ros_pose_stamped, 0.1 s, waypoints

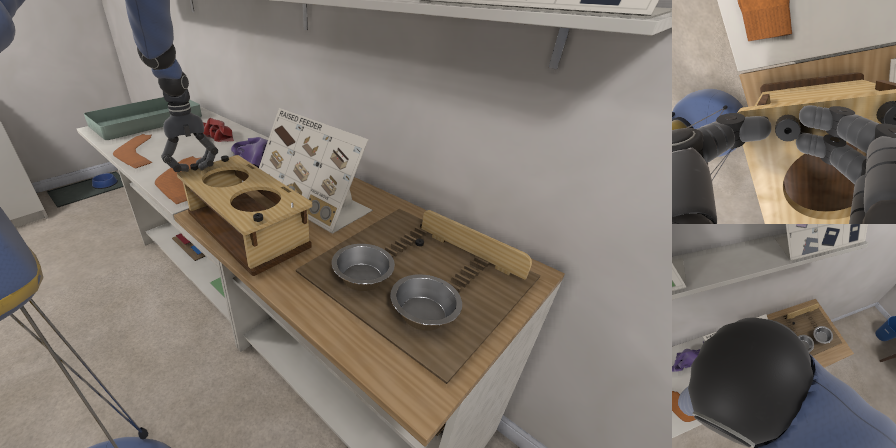R 696 202 157, 0 0 -100, 91 -42 1, 25, tips 0 -24 159, 15 24 160, -15 24 160. Base. Camera 55 -794 685, 68 48 -56, 58 -82 0
pose: {position: {x: 0.6962, y: 0.2019, z: 0.1569}, orientation: {x: 0.843, y: 0.539, z: 0.001, w: 0.002}}
gripper: {position: 0.0251}
thumb: {thumb_x: 0.0000, thumb_y: -0.0241, thumb_z: 0.1588}
index: {index_x: 0.0152, index_y: 0.0236, index_z: 0.1596}
middle: {middle_x: -0.0152, middle_y: 0.0236, middle_z: 0.1601}
base: {forward: 0.0000, left: 0.0000, turn_left: 0.000}

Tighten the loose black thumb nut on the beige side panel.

pose: {position: {x: 0.6960, y: 0.2018, z: 0.1567}, orientation: {x: 0.797, y: 0.604, z: 0.001, w: 0.002}}
gripper: {position: 0.0156}
thumb: {thumb_x: 0.0000, thumb_y: -0.0190, thumb_z: 0.1588}
index: {index_x: 0.0152, index_y: 0.0197, index_z: 0.1606}
middle: {middle_x: -0.0152, middle_y: 0.0190, middle_z: 0.1602}
base: {forward: 0.0000, left: 0.0000, turn_left: 0.001}
